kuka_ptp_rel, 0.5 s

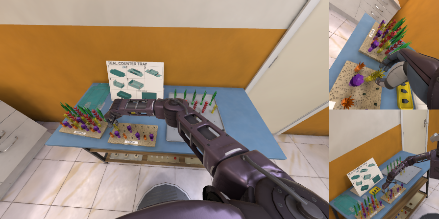R joints 71 -5 -94 60 63 -43 18, 528 203 102, 0 0 -100, 58 82 0, 23, tips 12 21 104, 20 57 106, 5 57 105, -9 35 49, -18 35 44. Torso joints 730. Base. Head -12 50. Camera 127 -16 647, 63 -13 -77, -20 -98 0

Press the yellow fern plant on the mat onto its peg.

PTP_REL {A1 1.42, A2 0.98, A3 0.72, A4 2.93, A5 -0.26, A6 -1.89, A7 1.63}
GRIP(4.7)
SET_thumb({thumb_x 0.0, thumb_y 2.2, thumb_z 0.1})
SET_index({index_x 0.2, index_y -3.5, index_z -0.7})
SET_middle({middle_x -0.2, middle_y -3.3, middle_z 0.7})
